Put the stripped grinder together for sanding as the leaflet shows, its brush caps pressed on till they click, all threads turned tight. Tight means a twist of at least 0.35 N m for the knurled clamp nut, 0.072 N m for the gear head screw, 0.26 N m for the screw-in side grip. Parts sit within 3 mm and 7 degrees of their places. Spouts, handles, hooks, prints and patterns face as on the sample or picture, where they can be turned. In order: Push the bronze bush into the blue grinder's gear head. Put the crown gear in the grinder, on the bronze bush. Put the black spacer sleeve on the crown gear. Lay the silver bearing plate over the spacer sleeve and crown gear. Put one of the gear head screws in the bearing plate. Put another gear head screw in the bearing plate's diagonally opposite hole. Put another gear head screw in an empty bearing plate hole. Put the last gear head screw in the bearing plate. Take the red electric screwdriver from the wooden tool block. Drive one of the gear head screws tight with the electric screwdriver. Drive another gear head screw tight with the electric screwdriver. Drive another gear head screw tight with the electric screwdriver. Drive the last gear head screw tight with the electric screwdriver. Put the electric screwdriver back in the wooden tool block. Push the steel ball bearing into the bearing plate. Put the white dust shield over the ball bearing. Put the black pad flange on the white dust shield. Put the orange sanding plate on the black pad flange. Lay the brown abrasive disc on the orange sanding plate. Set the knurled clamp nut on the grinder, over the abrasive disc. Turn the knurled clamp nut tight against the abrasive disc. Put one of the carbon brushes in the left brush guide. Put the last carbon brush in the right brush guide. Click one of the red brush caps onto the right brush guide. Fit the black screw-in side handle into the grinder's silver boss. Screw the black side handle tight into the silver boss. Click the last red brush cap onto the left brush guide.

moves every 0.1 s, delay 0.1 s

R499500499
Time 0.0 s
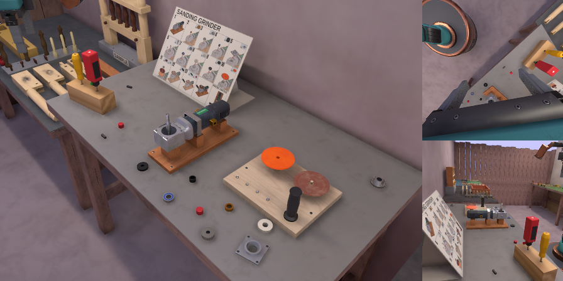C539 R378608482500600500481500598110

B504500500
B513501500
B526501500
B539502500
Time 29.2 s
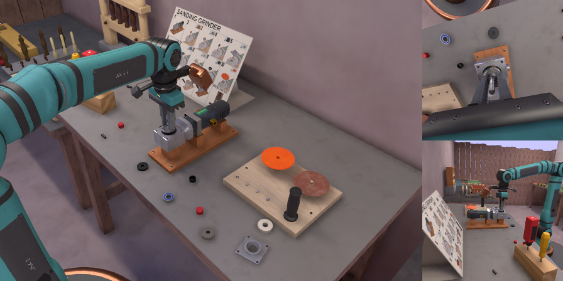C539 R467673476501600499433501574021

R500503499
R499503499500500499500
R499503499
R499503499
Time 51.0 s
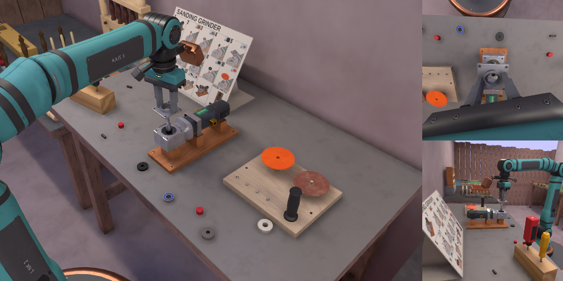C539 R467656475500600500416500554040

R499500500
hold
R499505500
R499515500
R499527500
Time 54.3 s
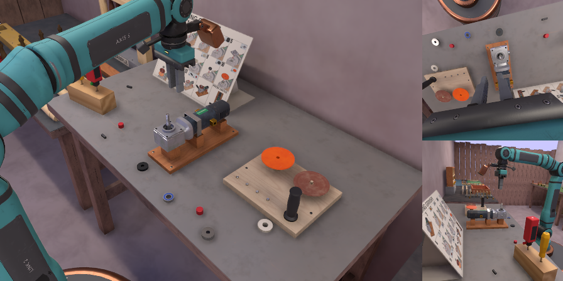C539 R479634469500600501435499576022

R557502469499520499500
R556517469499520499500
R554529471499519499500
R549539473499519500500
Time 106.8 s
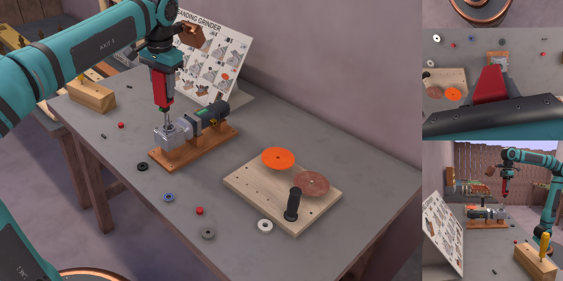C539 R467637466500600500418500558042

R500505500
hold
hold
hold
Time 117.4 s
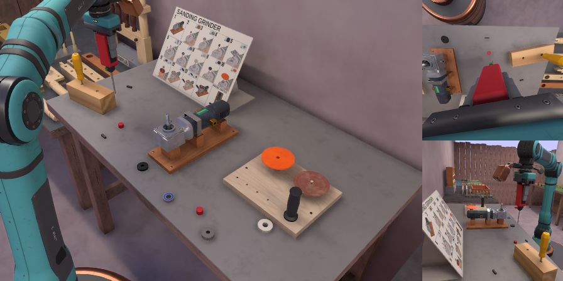C539 R414639527501600500417501556042

R453520552501502500500
R454520551
R459518544501501500500
R468515536
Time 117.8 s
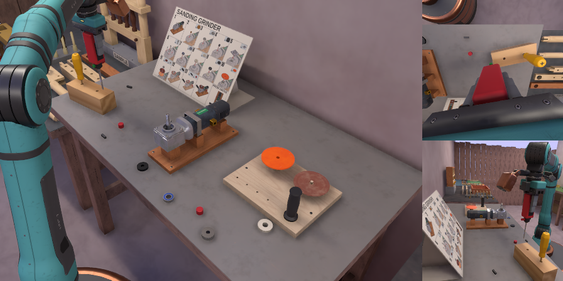C539 R399645545501600501418501557042

R480509522500501500500
hold
hold
hold
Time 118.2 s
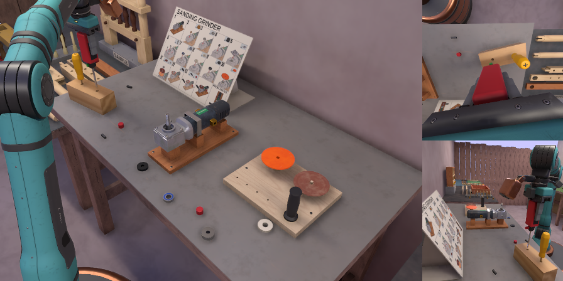C539 R394648550501600500419501558042

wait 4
R501498499
hold
hold
hold
R498504497
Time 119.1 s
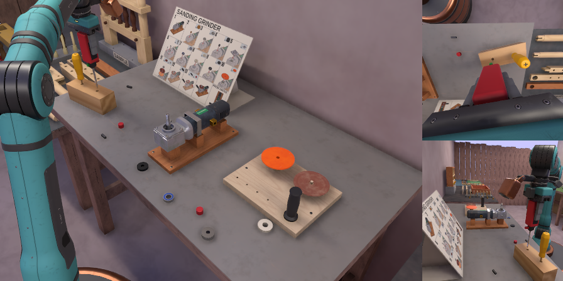C539 R394648551501600500419501558042

R497510497
R497517497
R498521498
R499528498
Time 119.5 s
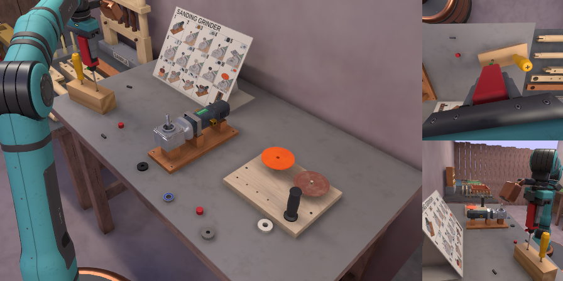C539 R394652550501600501419501558042

R500533499
R500533499
R500528499
R499518499
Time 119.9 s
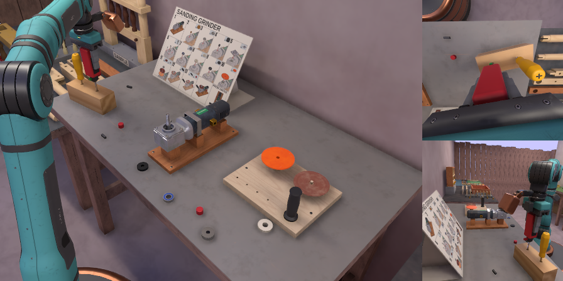C539 R394664550501600500419501558042

hold
hold
hold
hold
R500499499500500500524
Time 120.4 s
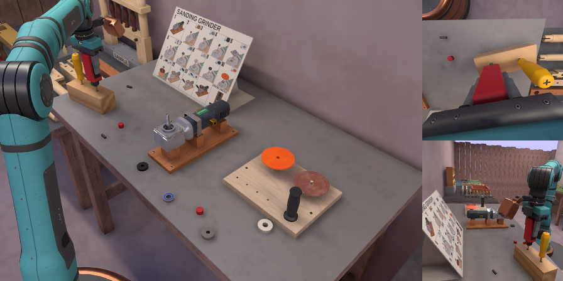C539 R393666550501600500419501558042

hold
hold
hold
hold
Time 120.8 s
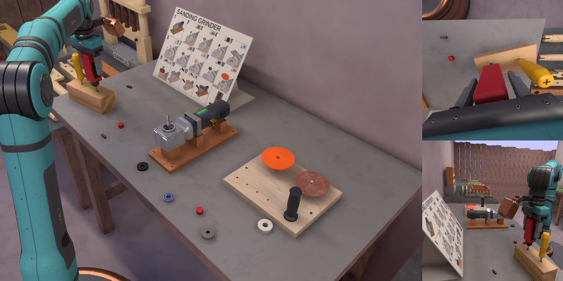C539 R394666550501600500419501558066

hold
R499487499
R499472499
R499453499
R500442498
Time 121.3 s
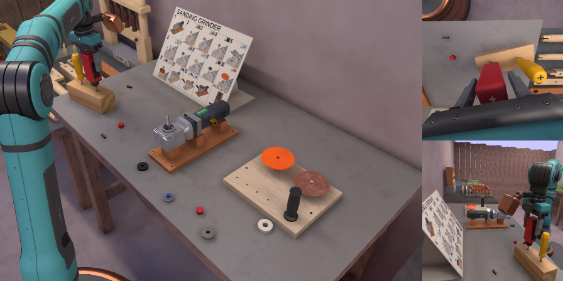C539 R393659550501600500419501558066

R500441498
R501447496
R505465489
R512482479500501500500
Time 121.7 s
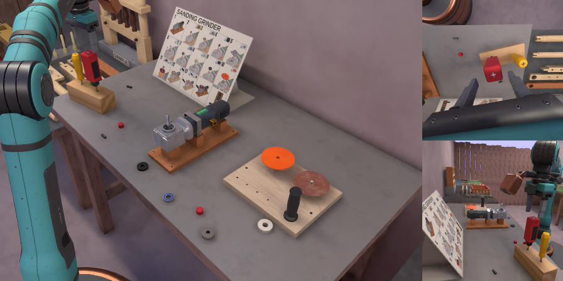C539 R394643550501600501419501558066

R521499465
R529510454500502500484
R533517447500503500500
R534521444500503500500
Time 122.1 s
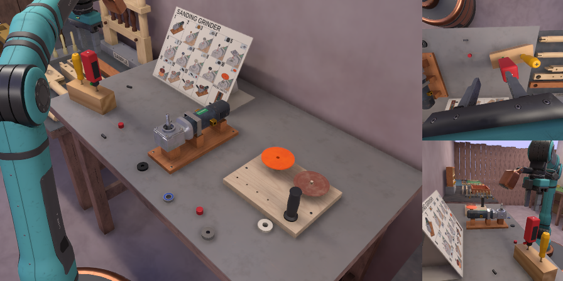C539 R401642538501600500420500559050

R534523444500503500500
R534524444500503500500
R534525444500503500500
R535525444500503500500
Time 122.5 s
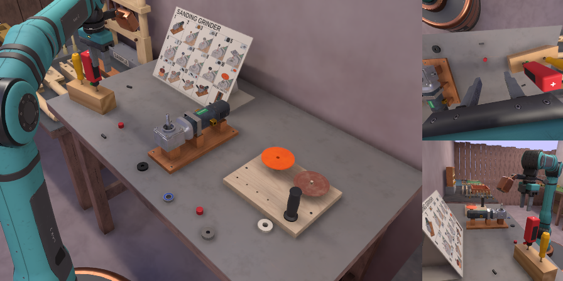C539 R414651518500600501422500563050

R534525445500503500500
R534525445
R534526445500503499500
R534526445500503499500
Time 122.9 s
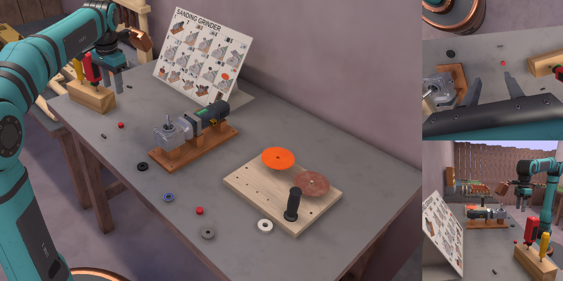C539 R426660500500600501424499565050

R534526445500503499500
R534526445500503500500
R534527445
R534527445500503500500
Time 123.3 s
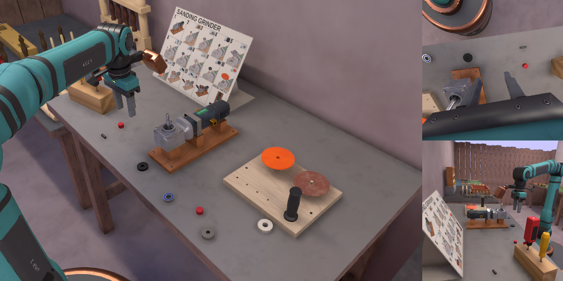C539 R436668484500600501426499568050

R533527445
R533527446499503499500
R534527446499503499500
R534528446499503499500
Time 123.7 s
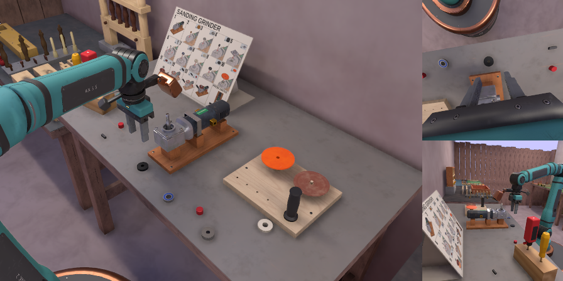C539 R449678463499600501429499570050

R534528446500503499500
R534528446500503499500
R534528446500503499500
R533527448
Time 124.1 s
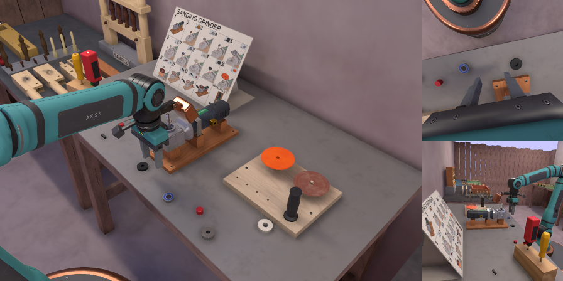C539 R460688445500600501431499573050

R529523455499502499500
R523519464499502499500
R515511477
hold
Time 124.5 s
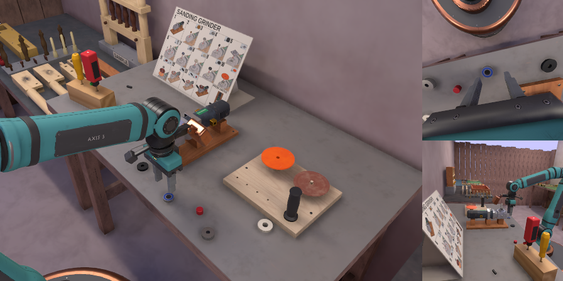C539 R468694432500600501433499574050

hold
R500501499
hold
hold
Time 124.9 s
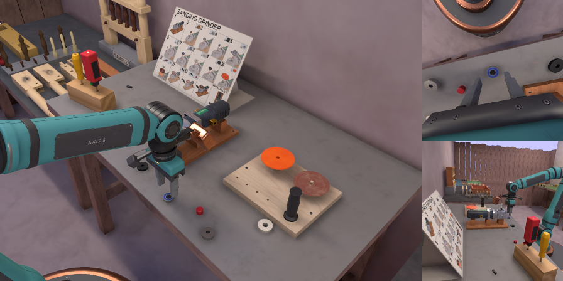C539 R469695431500600500433500574050

hold
hold
R499500501
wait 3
R500510500
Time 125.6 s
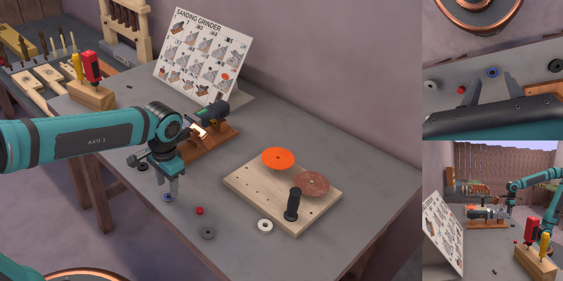C539 R469695431500600500433500574050

R500520500
R500527500
R499525500
R499517500
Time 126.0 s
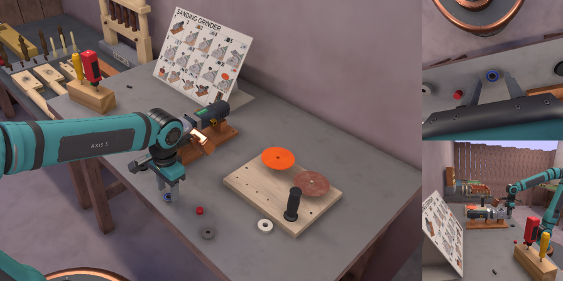C539 R469701431500600500433500574050

hold
hold
hold
hold
R500500500500500500471
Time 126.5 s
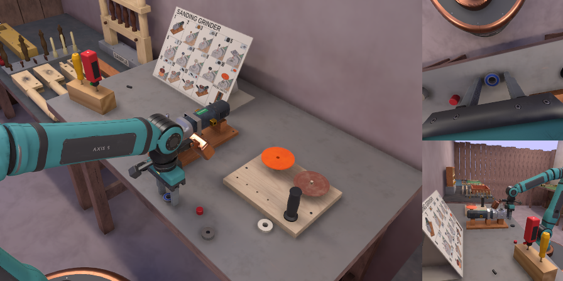C539 R469704431500600500433500574050

hold
hold
hold
R499493500
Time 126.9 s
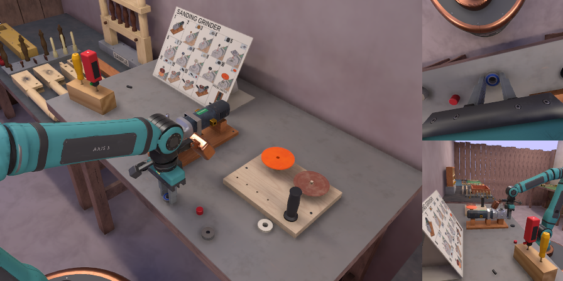C539 R469704431500600500433500574030

R499480500
R499462504
R499447509
R499439518
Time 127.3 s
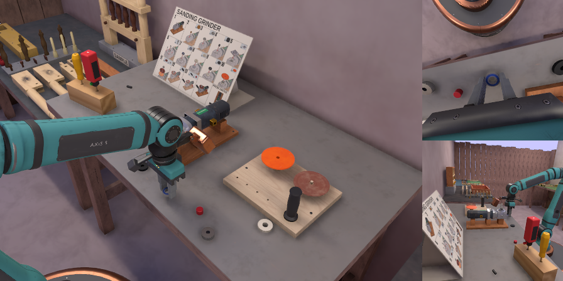C539 R469694433501600500433500574030

R498438527
R498441536
R498445544
R498450551
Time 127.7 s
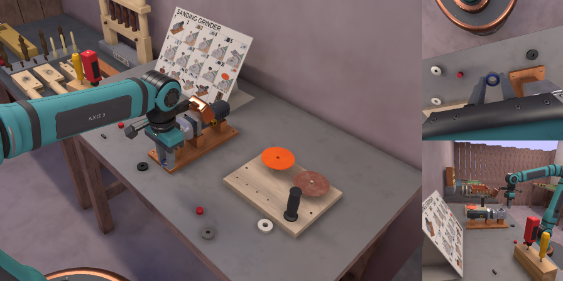C539 R469676441501600500433500574030

R497455556
R497462559
R497468561
R497479557
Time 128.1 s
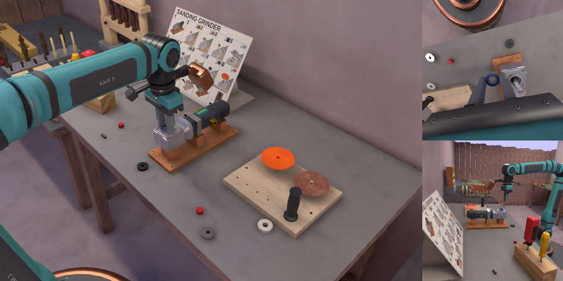C539 R468660462501600500433501574030

R497491547
R497500531
R498502516
hold
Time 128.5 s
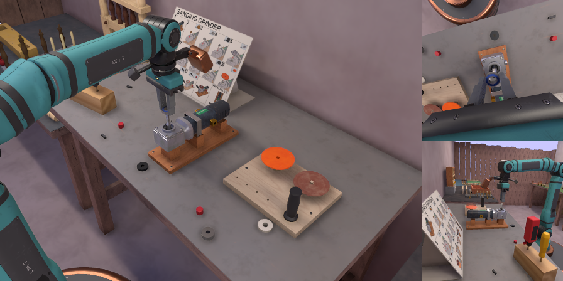C539 R467658475500600500433500574030

hold
hold
R500509499
R500519499
R500528499
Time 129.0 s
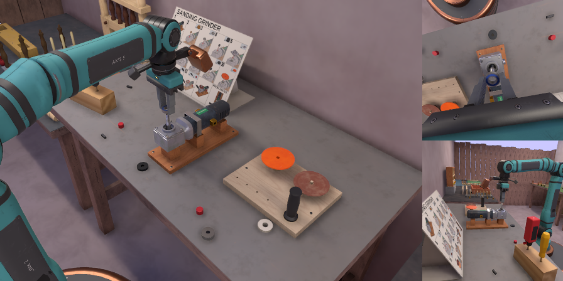C539 R467659476500600500433500574030

R499530499
R499525499
R499519500
R499513500
